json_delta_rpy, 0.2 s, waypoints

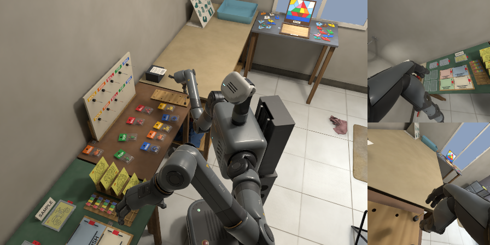R 141 -723 875, -4 -5 -100, -71 -70 6, 45, tips 17 16 123, 26 78 124, 6 78 125, -15 77 121. L 467 387 1355, 0 0 -100, -100 0 0, 96, tips 17 13 122, 29 -106 123, 6 -107 125, -18 -107 121. Base. Camera 414 777 2098, -11 -69 -71, -99 15 1

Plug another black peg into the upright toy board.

{"right": {"position": {"x": 0.4, "y": -0.2, "z": 0.1}, "rotation": {"roll": -0.3, "pitch": 0.0, "yaw": 0.0}, "thumb": {"thumb_x": 0.0, "thumb_y": 0.2, "thumb_z": 0.0}, "middle": {"middle_x": 0.0, "middle_y": 0.3, "middle_z": 0.2}, "ring": {"ring_x": -0.2, "ring_y": -0.3, "ring_z": -0.1}}, "left": {"position": {"x": 0.1, "y": -0.3, "z": 0.1}}}
